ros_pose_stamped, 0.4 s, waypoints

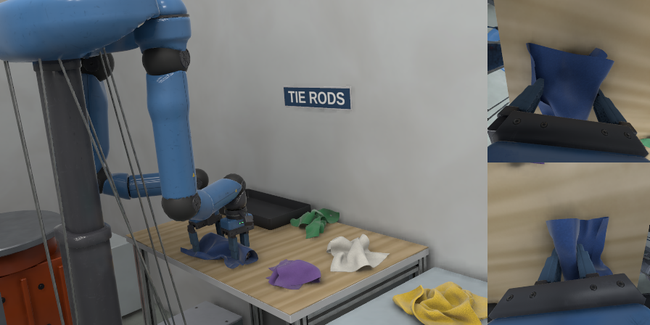R 347 -67 877, 1 0 -100, -100 2 -1, 31. L 319 65 887, 8 0 -100, 100 -1 8, 92. Base. Camera -632 -1452 1544, 58 78 -22, 79 -61 -9
right_pose: {position: {x: 0.3472, y: -0.0669, z: 0.8774}, orientation: {x: -0.700, y: 0.714, z: -0.002, w: 0.002}}
right_gripper: {position: 0.0308}
left_pose: {position: {x: 0.3189, y: 0.0655, z: 0.8870}, orientation: {x: 0.712, y: 0.701, z: 0.032, w: 0.028}}
left_gripper: {position: 0.0916}
base: {forward: 0.0000, left: 0.0000, turn_left: 0.000}

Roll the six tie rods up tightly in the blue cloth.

right_pose: {position: {x: 0.3472, y: -0.0675, z: 0.8747}, orientation: {x: -0.699, y: 0.715, z: -0.002, w: 0.001}}
right_gripper: {position: 0.0257}
left_pose: {position: {x: 0.3321, y: 0.0697, z: 0.9049}, orientation: {x: 0.712, y: 0.702, z: 0.019, w: 0.018}}
left_gripper: {position: 0.0559}
base: {forward: 0.0001, left: 0.0001, turn_left: 0.000}
